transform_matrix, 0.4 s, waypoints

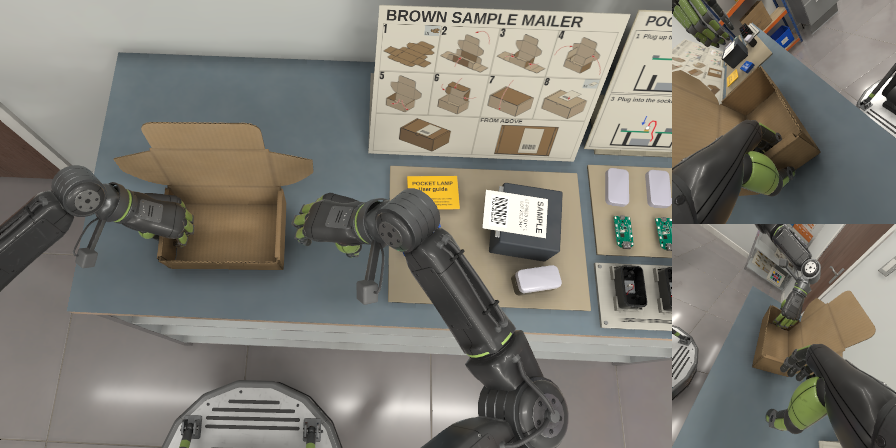R 452 -211 166, 1 0 -100, 32 95 0, 58, tips 15 10 124, 21 83 125, 4 84 125, -13 84 121, -27 86 109. L 497 92 28, 1 8 -100, 1 100 8, 3, tips 16 -37 123, 24 -55 124, 4 -55 126, -12 -55 120, -27 -53 109. Base. Camera 214 -229 1014, 31 1 -95, 2 -100 0
right matrix: -0.949 0.315 0.007 0.452 0.315 0.949 -0.003 -0.211 -0.007 0.000 -1.000 0.166; gripper: 0.058; thumb: 0.015 0.010 0.124; index: 0.021 0.083 0.125; middle: 0.004 0.084 0.125; ring: -0.013 0.084 0.121; little: -0.027 0.086 0.109
left matrix: -1.000 0.014 0.006 0.497 0.014 0.997 0.081 0.092 -0.004 0.081 -0.997 0.028; gripper: 0.003; thumb: 0.016 -0.037 0.123; index: 0.024 -0.055 0.124; middle: 0.004 -0.055 0.126; ring: -0.012 -0.055 0.120; little: -0.027 -0.053 0.109
base: 0.000 0.000 0.000

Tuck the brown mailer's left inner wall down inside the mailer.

right matrix: -0.949 0.315 0.005 0.453 0.315 0.949 -0.002 -0.210 -0.005 -0.001 -1.000 0.166; index: 0.020 0.083 0.125
left matrix: -1.000 -0.019 0.000 0.496 -0.019 0.991 0.133 0.091 -0.003 0.133 -0.991 0.017; gripper: 0.000; thumb: 0.020 -0.070 0.107; index: 0.020 -0.042 0.118; middle: 0.005 -0.044 0.121; ring: -0.012 -0.054 0.120; little: -0.028 -0.053 0.109
